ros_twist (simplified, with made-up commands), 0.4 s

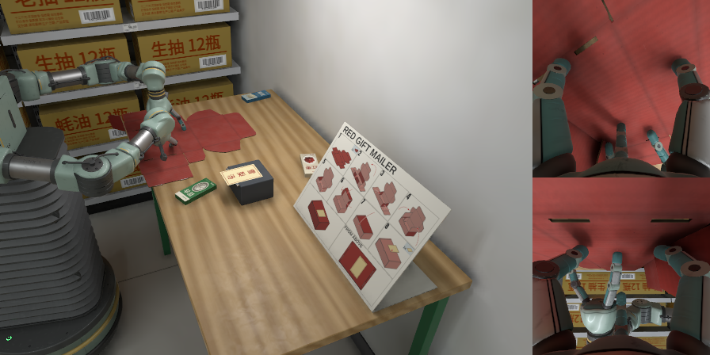R 528 103 42, -17 72 -67, -92 12 37, 102, tips 0 -59 147, 51 29 147, -51 30 147. L 552 211 14, 0 0 -100, 97 24 0, 142, tips 0 82 146, 72 -41 146, -71 -41 146. Base. Camera 680 -1291 828, 15 80 -58, 98 -18 0

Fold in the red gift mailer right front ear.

right_twist: {linear: {x: 0.036, y: -0.154, z: 0.016}, angular: {x: 0.00, y: 0.00, z: 0.00}}
right_gripper: {position: 0.090}
right_thumb: {thumb_x: 0.000, thumb_y: 0.018, thumb_z: 0.000}
right_index: {index_x: -0.025, index_y: -0.016, index_z: 0.000}
right_middle: {middle_x: 0.025, middle_y: -0.013, middle_z: 0.001}
left_twist: {linear: {x: 0.000, y: 0.000, z: 0.000}, angular: {x: 0.00, y: 0.00, z: 0.00}}
left_gripper: {position: 0.134}
left_thumb: {thumb_x: 0.000, thumb_y: -0.003, thumb_z: 0.000}
left_index: {index_x: 0.000, index_y: 0.003, index_z: 0.000}
left_middle: {middle_x: 0.003, middle_y: 0.000, middle_z: -0.001}
cmd_vel: {linear: {x: 0.000, y: 0.000}, angular: {z: 0.000}}
